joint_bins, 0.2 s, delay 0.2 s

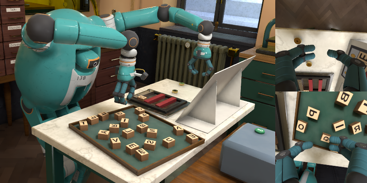R joints 118 69 -89 108 -77 80 -35, 485 -182 75, 0 0 -100, 12 -99 0, 38, tips 0 -29 130, 12 27 131, -12 27 131. L joints 116 74 -95 78 -73 82 20, 581 340 80, 0 0 -100, 99 -13 0, 28, tips 0 23 130, 12 -22 131, -12 -22 131. Torso joints 414. Base. Camera 1077 -1113 523, -47 81 -34, 85 52 6

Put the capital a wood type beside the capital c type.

121 145 124 115 127 127 177 78 128 128 128 128 128 128 128 128 128 128 128 128 128 128 128 128 57 128 128 128 128 128 128 128 128 128 128 128 128 128
